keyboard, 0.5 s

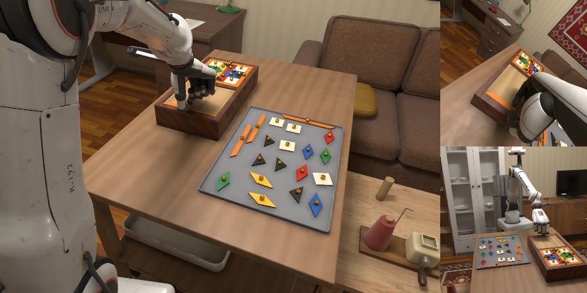R -85 495 793, -1 100 -3, 33 3 94, 4, tips 24 48 155, 25 86 157, 9 61 105, -14 57 94, -31 56 84. Base. Camera 578, 2 63 77, 100 -3 0

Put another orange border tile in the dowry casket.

> d28 r32 s10 q5 x1
